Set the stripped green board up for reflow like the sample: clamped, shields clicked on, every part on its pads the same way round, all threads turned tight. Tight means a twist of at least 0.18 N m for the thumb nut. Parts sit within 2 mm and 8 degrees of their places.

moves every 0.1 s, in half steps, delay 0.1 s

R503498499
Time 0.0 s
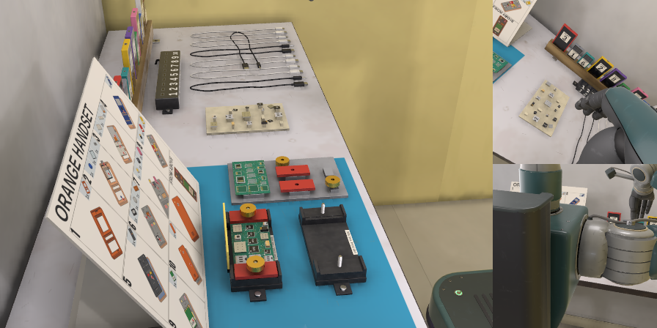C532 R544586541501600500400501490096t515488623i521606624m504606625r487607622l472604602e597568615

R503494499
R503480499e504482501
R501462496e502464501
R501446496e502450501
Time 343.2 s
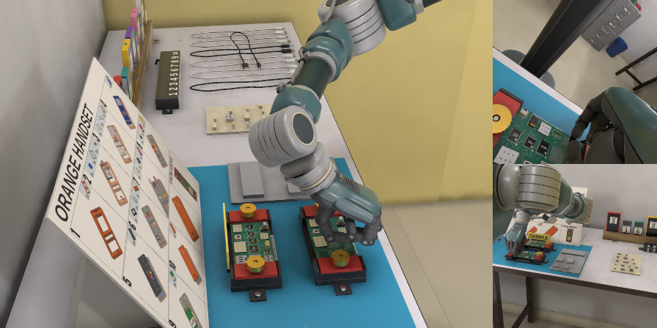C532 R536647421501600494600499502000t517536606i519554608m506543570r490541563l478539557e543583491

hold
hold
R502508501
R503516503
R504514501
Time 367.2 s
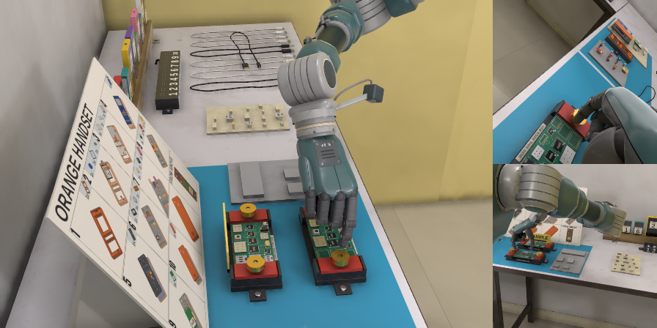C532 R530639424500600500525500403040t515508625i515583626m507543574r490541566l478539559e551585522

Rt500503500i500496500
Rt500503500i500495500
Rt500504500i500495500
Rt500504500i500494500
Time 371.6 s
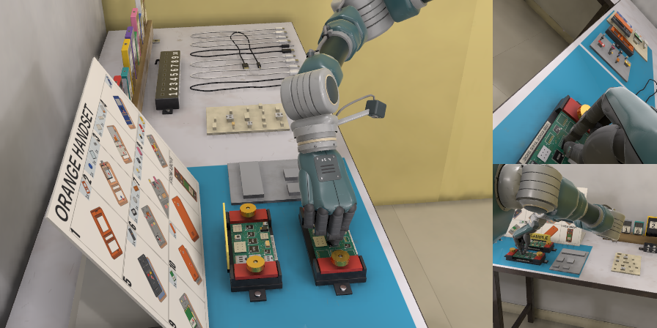C532 R530645423500600500521500402000t514541624i517550625m507544565r490542558l478541553e553588521

R503502499m500500502l501499501
Rr500499502l501499502
Rt502509497i502491497
Rt502511497i502489496
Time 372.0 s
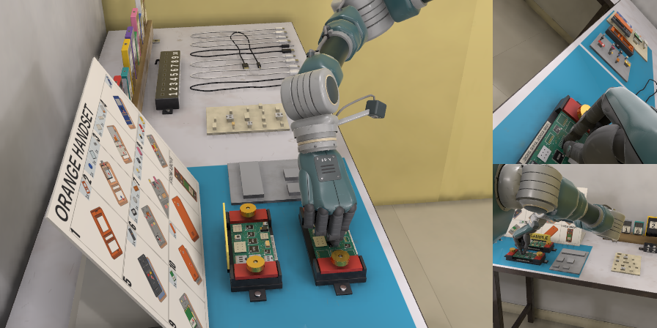C532 R530645423500600500521500402000t514541624i517551625m506544566r490542559l479541554e553588521

Rt502512496i502488495m500500499r500501499l500500499
Rt502513496i501487495r500501498
R501502496500502500500t502514495i502486495m500501498l500501498
R503502497500508500500t503515494i503485494m500501498r500501498
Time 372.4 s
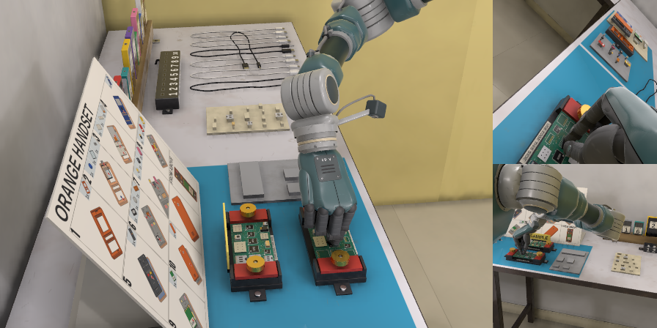C532 R530645423500600500521500402000t514541624i517550625m507544566r490542558l478541553e553588521

R503502497500512500500t502512496i502489496
R505502498500514500500i502488496r500500499
R505502498500514500500t503513495
R505502498500514500500t503512496
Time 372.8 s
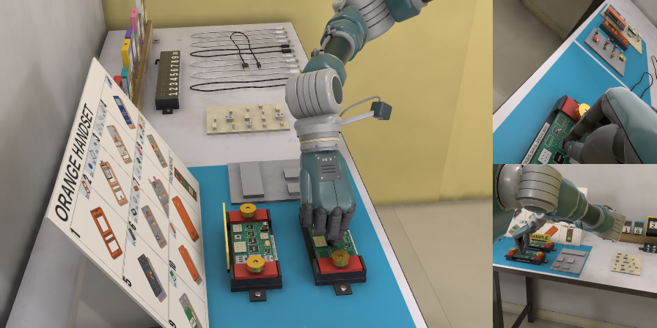C532 R531645423500600500513500401000t513541624i517550625m507545564r490543557l478541552e553589522

R505502498500512500500t503514495i502486495
R505502498500508500500t504515495i503485494
Rt503512496i502488495m500500499l500500499
Rt503502500i500501500m500499502r500499502l501499502
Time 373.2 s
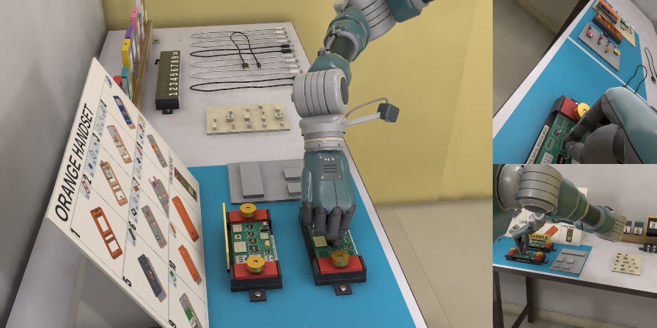C532 R531645422500600500506500400000t512541624i517549625m507545564r490543557l478541552e554589523

R503502499t503504500i500499500m500499506r500498505l501498504
Rt504517494i503485494m500499503r500499503l501499502
Rm500500499r500501499l500501499
Rt504515495i503486495r500501497l500501498
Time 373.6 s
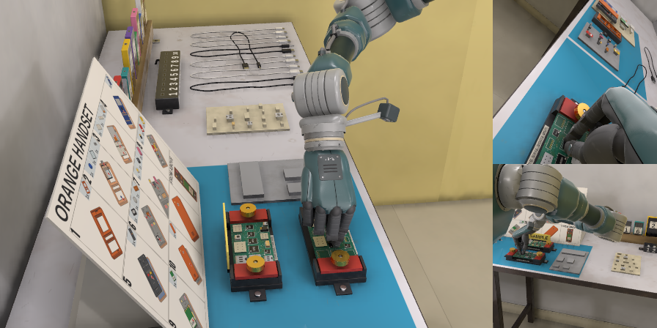C532 R531645423500600500506500400000t513542624i517551625m507544568r490541560l479540554e554589523

R505502498t504515495i503483493m500500497l500501498
Rt504510496i501490496m500501498r499501498
Rt503502500i498500500m500500502r500500501l500500501
Rt503507498i499495498m500500505r500499504l501499503
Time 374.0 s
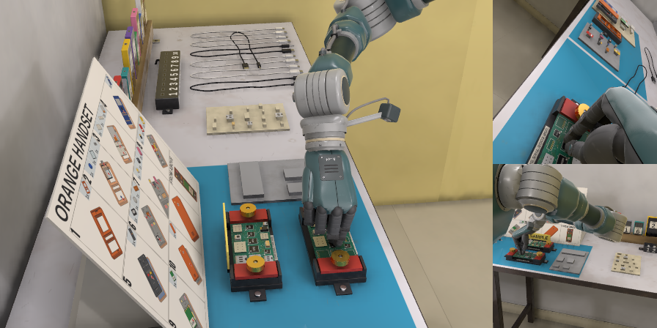C532 R531645422500600500506500400000t512542624i518550625m507544564r490542557l478541552e554589523

Rt504514495i502487495m500500503r500499502l501499502
Rt504513495i502487495m500500499r500500499l500500499
Rt504513495i502487495m500500497
R502502501500502500500t503509497i500488495r500501498
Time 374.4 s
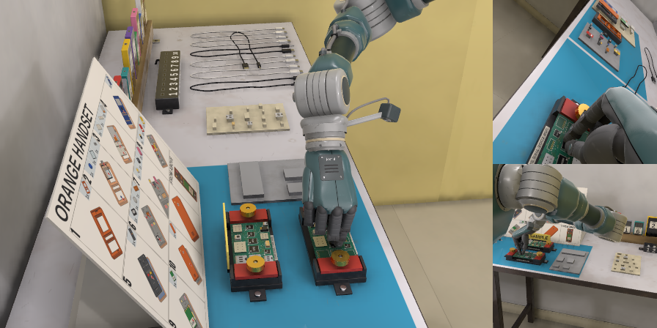C532 R531645422500600500506500400000t512542624i518551626m507544567r490542559l479540553e554589523

R501502503500504500500t503508498i500490496m499500500r499500500
R501502503500506500500i501490496m500500501r500500501l501500501
R503502503t504510497i502491497
Rt504511497i502490497
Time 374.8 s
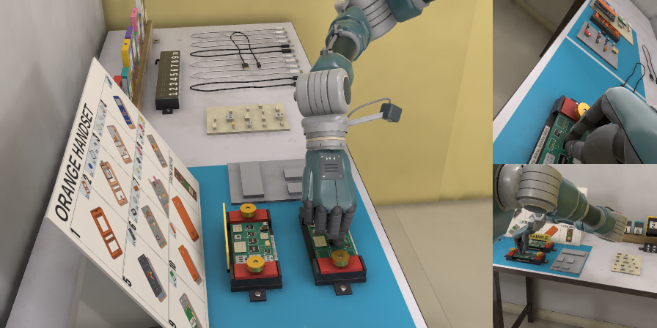C532 R531645423500600500503500400000t512542624i517551625m506544566r490542559l479541553e555589524

R502502501500502500500
Ri501487495
Rt504507497i501492497m500500501
R503502499i501492497r500500501l500500501
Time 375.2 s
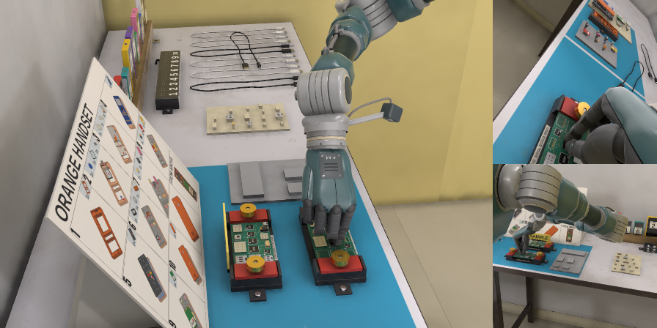C532 R531645423500600499502499400000t512543624i517551626m507544566r490542559l479541554e555589524

R503496499t504509497i502490497
R503486499t504513496i502485494m500500499r500500499l500500499
R501474496t504508498i501492497l500500499
R501464496t504502500i500501501m500500501r500499501l500499501
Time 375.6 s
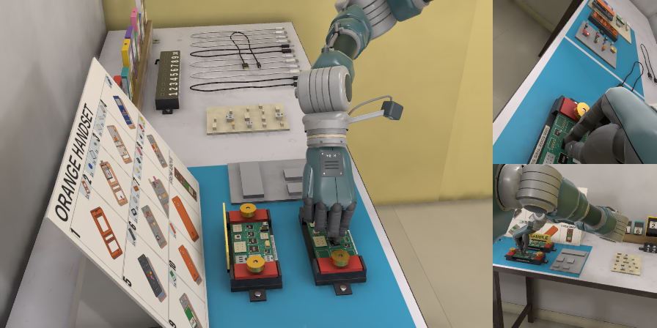C532 R531644423500600500502500400000t511541625i517548625m507544567r490542559l479541554e555589524

R501464498m500499504r500499504l500499504e490480503
R503478499t504513496i502490496r500499503l501499503e492484503
Rt504515495i502486495m500500499r499501499l501501499
Rt504515494i502485494m500500497r500500497l501501498
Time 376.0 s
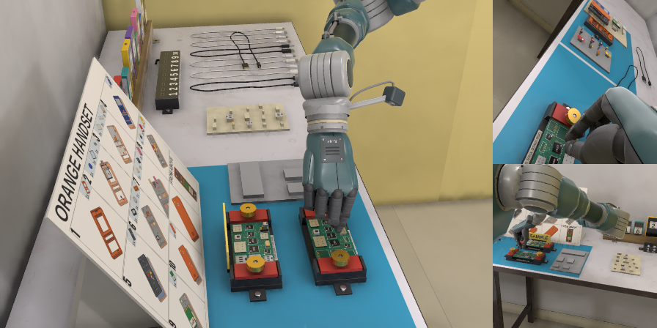C532 R531638423500600500502500400000t512542625i517551625m507543570r490541562l479539556e553586525

Rt504512496i502488496r500500497l500501498
Rt503503499i501497499m500500497r500501497l500500498
Ri501498499m500501500r500501500l500500499
Rm500500502r500500502l500500501
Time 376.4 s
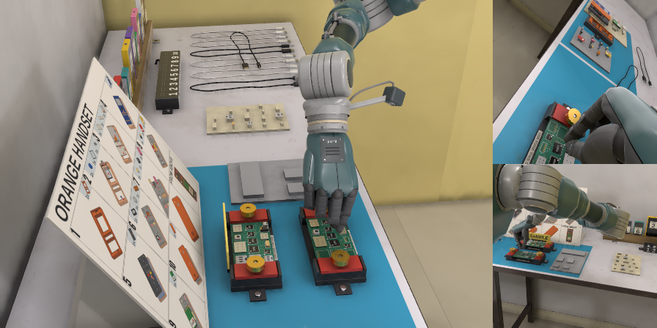C532 R531638423500600500502500400000t512542624i518551626m507543566r490542558l479541553e553586525

Rt503505498
R501496498
R501478498502496501500
R501460498504488501500t502504499
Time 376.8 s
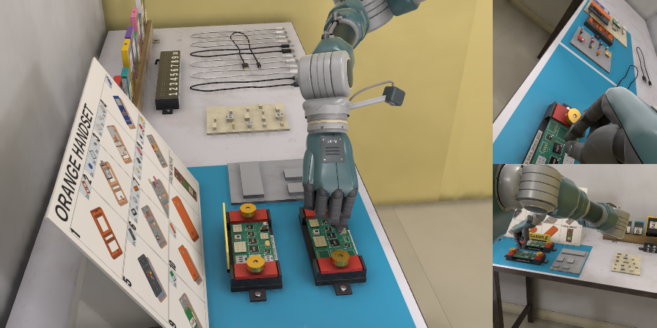C532 R531638423500600500502500400000t512542624i518552626m507543568r490541561l478541555e553586525

R497464497510464502500
R491480494514438503500
R488494493519418506500t502504498
R490498494520412510500i501497499
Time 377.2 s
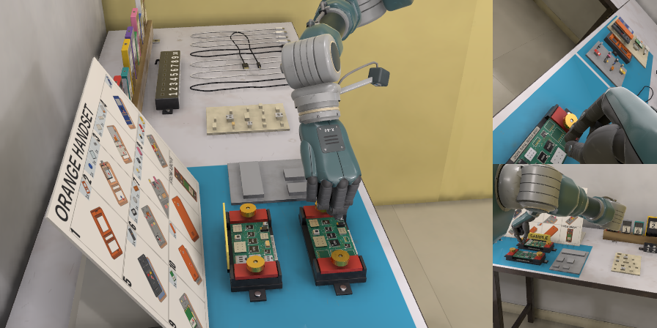C532 R530632423497600506532507405000t512542624i518552625m507543568r490541561l478541555e548581520

R491498494519408512500t502503498
R493498497516408515500
R490498498514408519500
R491502501512410520500e481470445
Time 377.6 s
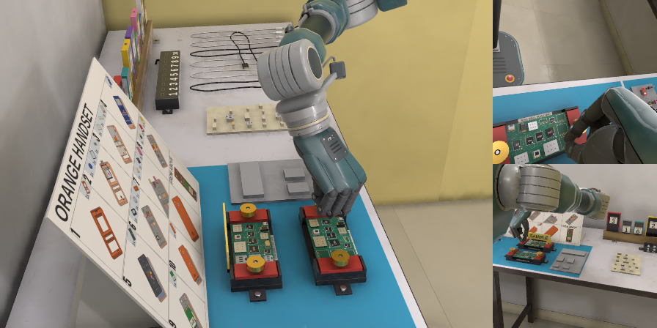C532 R527632423482598512580521444000t513541623i518551625m507543568r490541561l478541555e542576505

R491500501507416520500e485470457
R491500501506424517500
R494500500503442514500
R496500499500458511500
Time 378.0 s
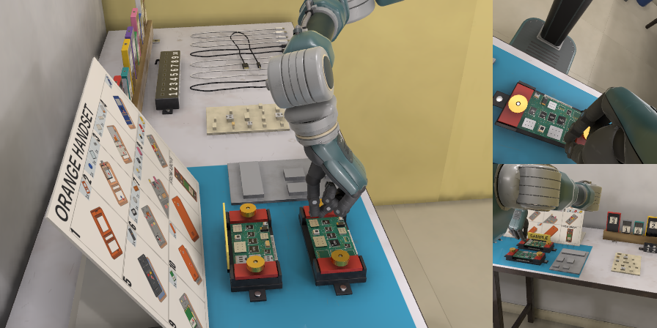C532 R524632423466594501594534496000t513541623i518551625m507543568r490541561l478541555e539571497

R500500500500478506500
hold
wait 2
Rt502502500i501500500
Rt501492502i499514503m500500501
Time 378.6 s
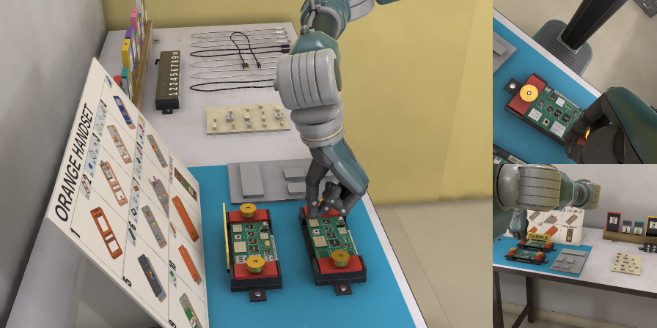C532 R523632423462593496592538509000t513541623i519551625m507543568r490541561l478541555e538570496

Rt499469504i498530504m500500503r500500502l501499501
Rt501457502i497549499m500500505l500500502
Rt502458498i498537497m500500505l500500503
Rt502471495r500500502
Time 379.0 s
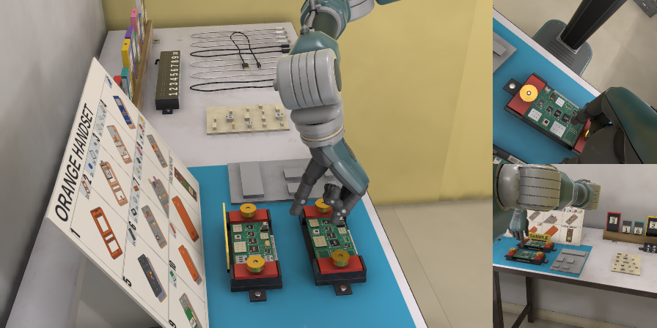C532 R523632423462593496592538508044t513508627i517589628m507543572r490541562l478540556e538570496

Rt501485496i500511496
Rr500500502l500500501
Ri499504499
Rt500506502i499496502r500499502l501499502
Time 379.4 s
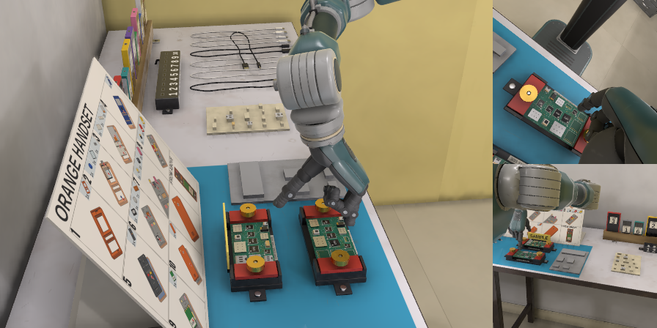C532 R523632423462593496592538508073t515487623i516606623m507543574r490541564l478540558e538570496

R501508498t500510502i499488503
R501520498t500510502i499490502
R503526499i500494500
R503524499t500503500i500497500
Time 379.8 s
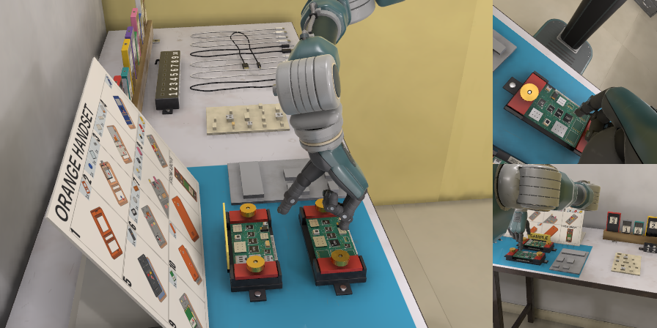C532 R523635423463593496592538508058t515497625i515595626m507543574r490540566l479539560e539571496

R503516499t500502500i500497500
Rt500503500
hold
Rt500501500i500499500l500500499
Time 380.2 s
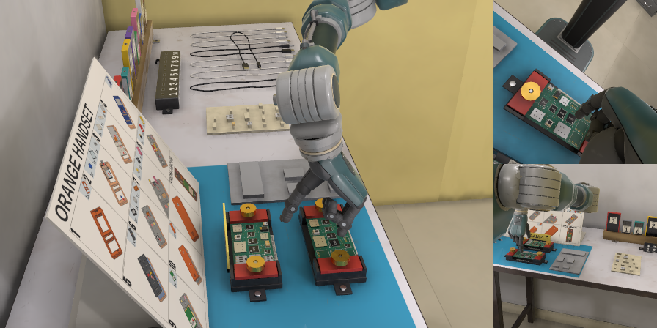C532 R523638423462593496592538508052t515501625i515592626m507543574r490540566l479539560e539573495

Ri500498500m500500498r500500498l500500498
Rt500501500i500500499m499500500r499500500l500500499
Ri500499500m500500499r499500500
R501504498i500501500m500500501r500500501l500500501
R501512498
R503516499
R503512499
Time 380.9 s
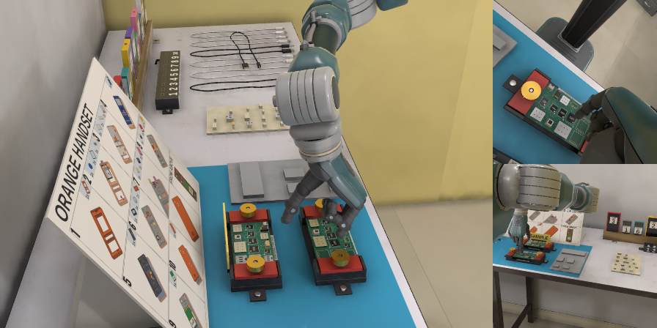C532 R523639423462593496592538508051t515502625i515592626m506543574r490540566l479539559e539573495

hold
hold
R503498499
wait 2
R503502499
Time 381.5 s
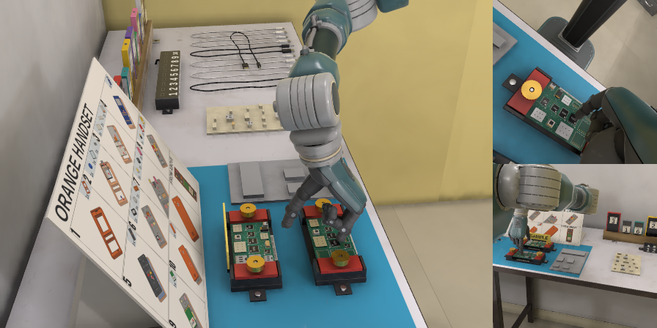C532 R523640423463593496592538508051t515502625i515592626m506543574r490540566l479539559e540574495

R503506499
hold
hold
hold
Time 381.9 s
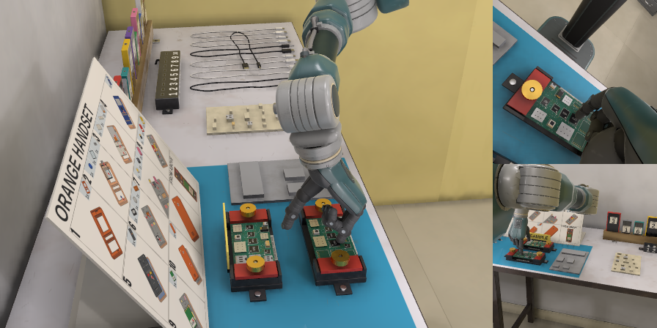C532 R523641423462593496592538508051t515502625i515592626m506543574r490540566l479539559e540574495

R499498497
R495498496
hold
hold
hold
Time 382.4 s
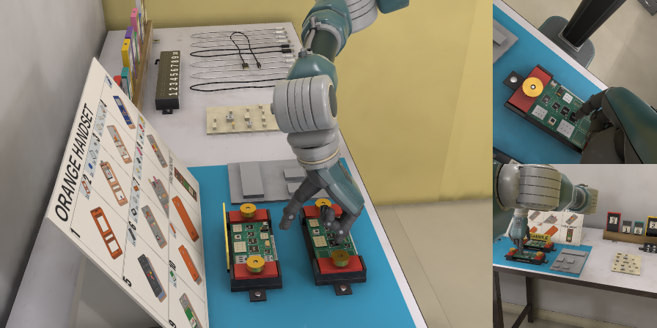C532 R522641422463593496592538508051t515502625i515592626m506543574r490540566l479539559e540574495

R504492500
R504484500
R504476506
R503474510
R501480507
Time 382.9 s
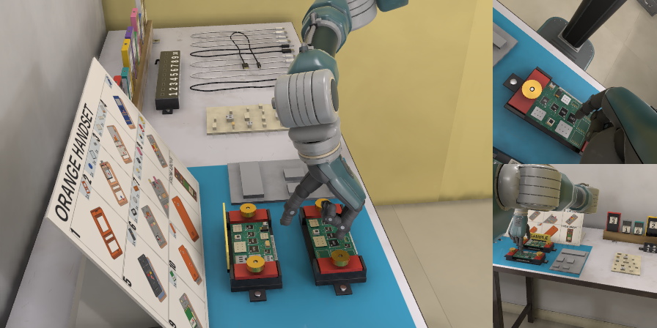C532 R523638423462593496592538509051t515502625i515592626m506543574r490540566l479539559e539573495

hold
hold
hold
R503478499500504500500
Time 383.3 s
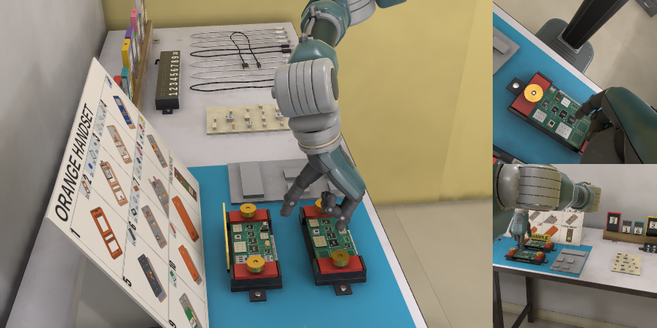C532 R523636424462593496592538508051t515502625i515592626m506543574r490540566l479539559e539572497

R505458498500514500500e493478506
R510456496500538500500e494480509
R518474492500564500500e499494513
R523488492500582500500
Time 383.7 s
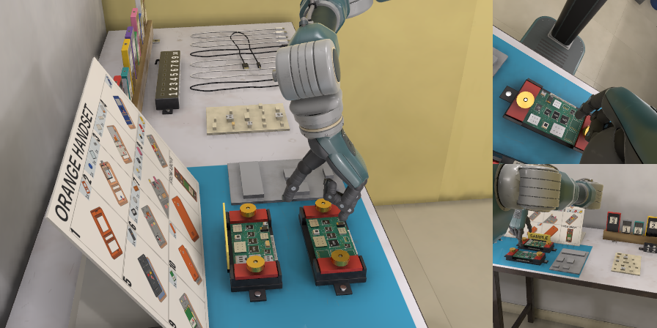C532 R524629424462593503592538492051t515502625i515592626m506543574r490540566l479539559e538569498

R523496492500588500500
R520500493498592499500
R520500493498592499500
R520498493500592500500
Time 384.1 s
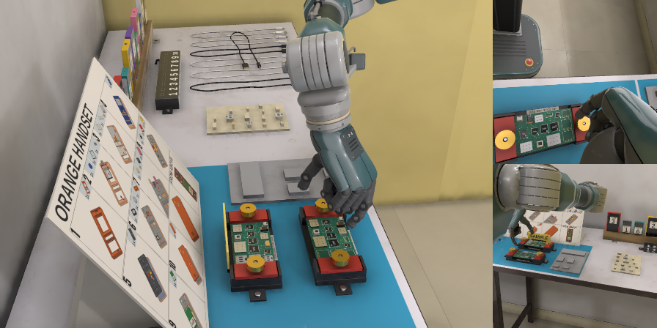C532 R528628423471593524571538440051t515502625i515592626m506543574r490540566l479539559e539571502

R522500494501592498500e506508522
R519500495498594499500e506506522
R519500497498594499500
R519498495500592500500
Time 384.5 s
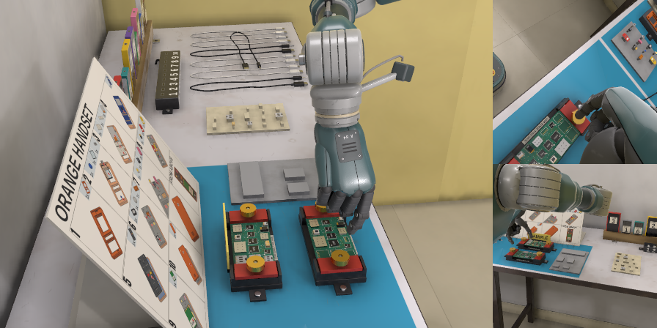C532 R532628423491593536521537410051t515502625i515592626m506543574r490540566l479539559e541573507

R520500497501592498500
R519500497500594500500
R520500499500594500500
R520500499500592500500
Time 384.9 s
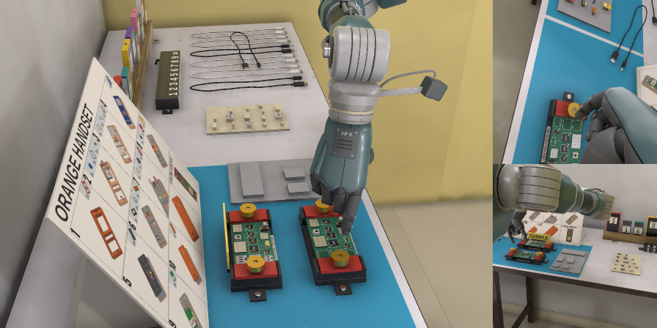C532 R537628423515593534463537415051t515502625i515592626m506543574r490540566l479539559e543576509

R520500499500592500500
R522500500500594500500
R522502500500592500500e508524486
R522516500500584500500e510528485
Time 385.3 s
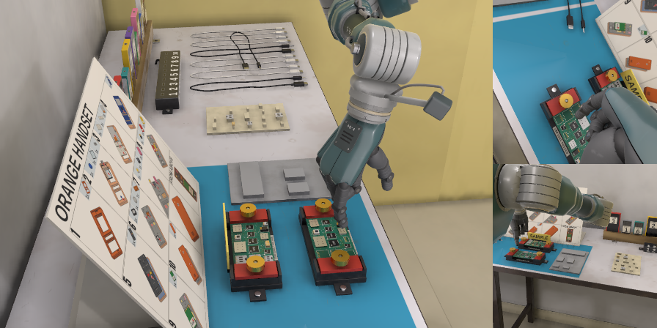C532 R541628423532593518419537454051t515502625i515592626m506543574r490540566l479539559e544581509

R517532500500572500500
R513544501501544498500
R507544499500520500500
R503530497500504500500
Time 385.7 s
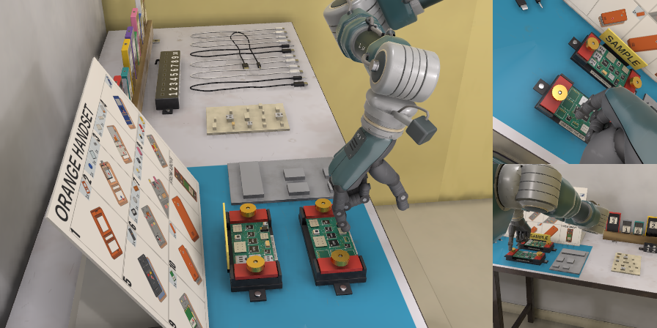C532 R544635422537593504408537491051t515502625i515592626m506543574r490540566l479539559e547588506

hold
hold
hold
R502510501
R500520500
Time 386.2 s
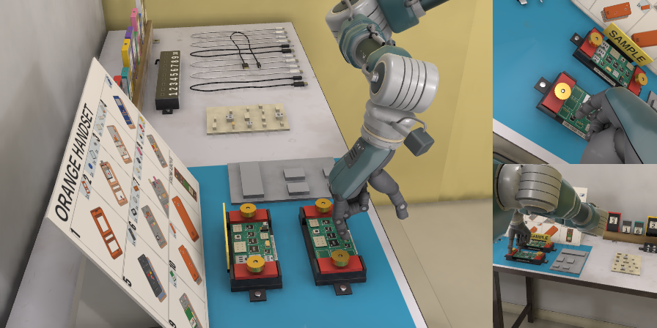C532 R544637422537593503408537492051t515502625i515592626m506543574r490540566l479539559e548590506

hold
R501506498
hold
R503500499
hold
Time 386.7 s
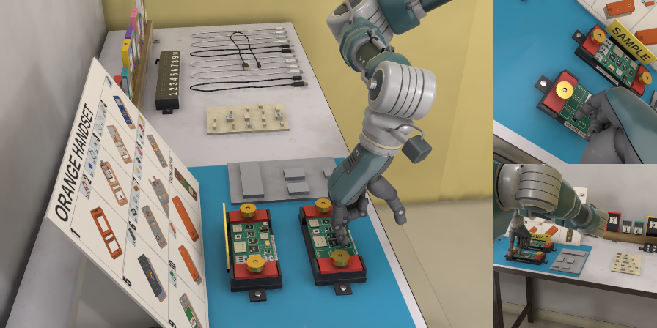C532 R544640422537593503408537492051t515502625i515592626m506543574r490540566l479539559e549591507

R503502499
R501504498
R501504498
hold
hold
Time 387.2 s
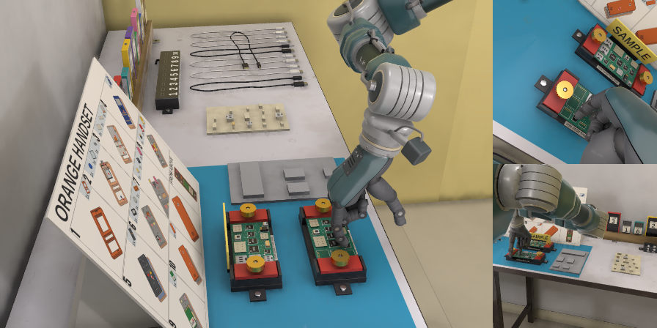C532 R544641422537593503408537492051t515502625i515592626m506543574r490540566l479539559e549591507

R503500499
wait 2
R505500498
R509500499
hold
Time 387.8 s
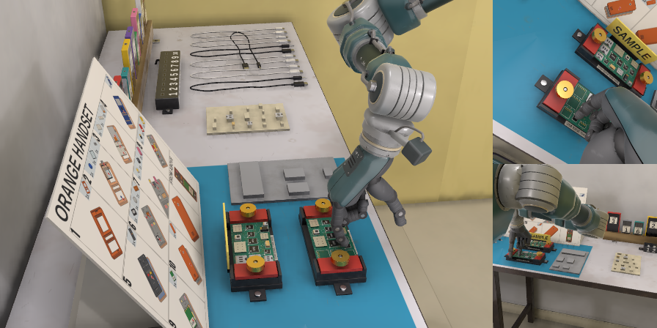C532 R544641422537593503408537492051t515502625i515592626m506543574r490540566l479539559e549591507

hold
hold
hold
hold
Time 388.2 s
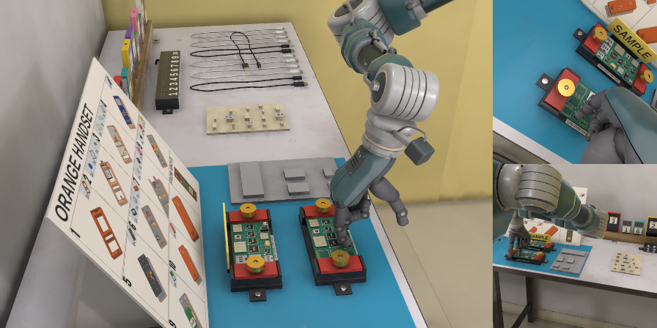C532 R545641423537593503408537492051t515502625i515592626m506543574r490540566l479539559e549591507

hold
hold
hold
R503500497
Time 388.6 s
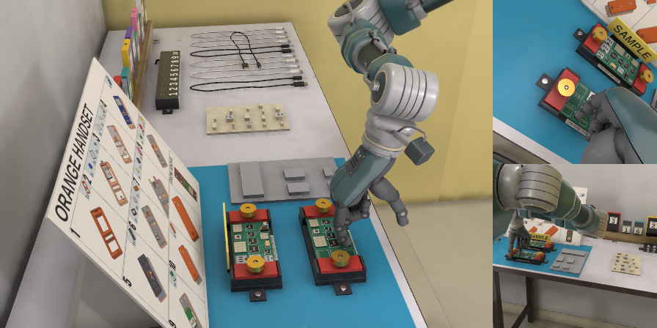C532 R545641423537593503408537492051t515502625i515592626m506543574r490540566l479539559e549591507

hold
hold
R503498497
R501492496i500500499
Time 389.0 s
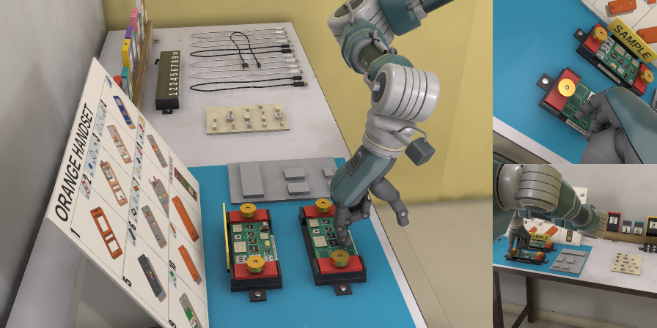C532 R545641422537593503408537492051t515502625i515592626m506543574r490540566l479539559e549591507

R499484497
R498476499i500501500
R500472500i500500501
R503480499
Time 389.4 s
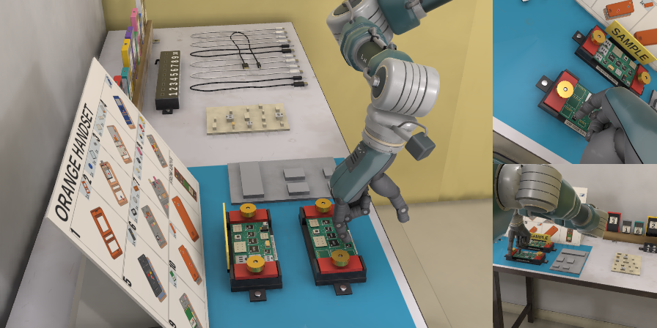C532 R545638422537593503408537491051t515502625i515592625m506543574r490540566l479539559e549590506

Ri500499500
R503498497
hold
hold
R493496512499502513500t500502499i500495493
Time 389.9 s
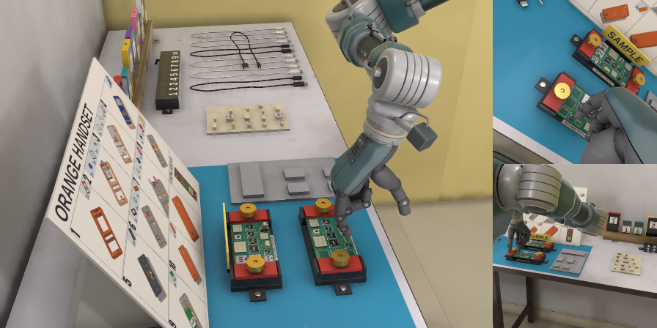C532 R545636422537593503408537492051t515502625i515591625m506543574r490540566l479539559e548589506

R481492527499504525500t500505495i500489485e500486532
R468492548498506542500t500509488i501488483e505484552
R460502557496506552500t501511483i502490489e512488561
R468530548497504544500t501510486i502490496e521504551
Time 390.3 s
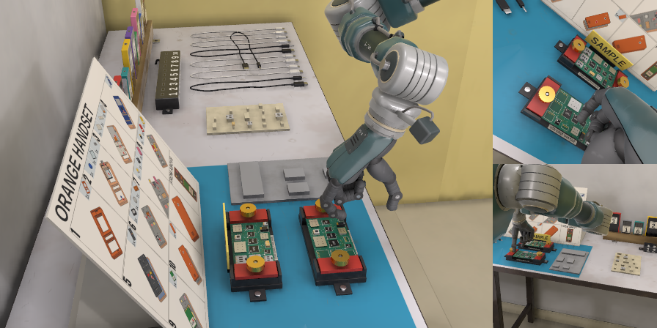C532 R540635427522597502403522493039t515508620i515580612m506543574r490540566l479539559e549587511

R482554529499504530500t501512492i501490499e522518530
R494560510t501511498i501489500
R499548502t501511499i500495500
R501526498i501496500
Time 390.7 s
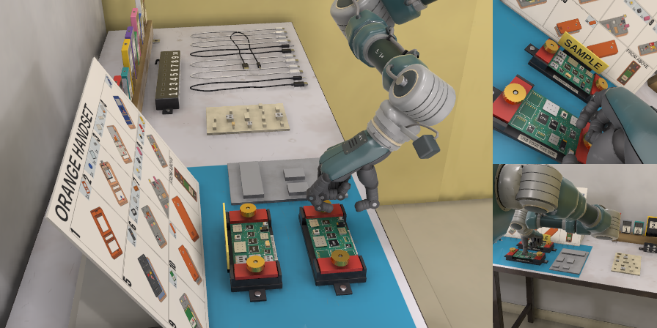C532 R535643434500600500400500496018t517522607i517567608m506543574r490540566l479539559e553590518

Rt500505500i500498500
Rt500497500
Ri500497500m500500498r500500499l500500499
Rt500501500i500499500m500501500r499500500l501500500
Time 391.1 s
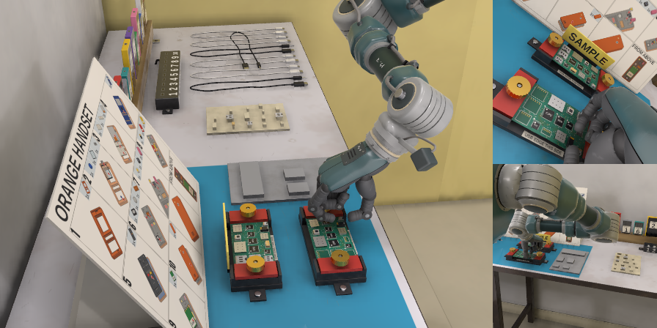C532 R535647434500600500400500496010t517529606i518564608m506543574r490540566l479539559e553591518

Rt500501499i500499499l501500500
Ri500499499m500500499r500500499l500500499
Rt501503500i500501500m500500501r500500501l500500501
Rt500501500i500499500m500499500r500500499l500500499
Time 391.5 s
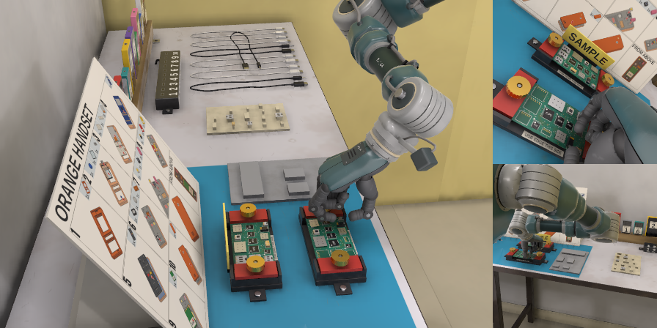C532 R535647434500600500400500496010t517528605i518562607m506544573r490540565l479539559e553591518

Rt500501500m500500499r500500499
Rt500501500i500500501m500500501r500500501l500500501
Ri500499500m500501500r500501500l501500500
Ri500501500m500500501r500500501l500500501
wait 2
R502510501
R502520501
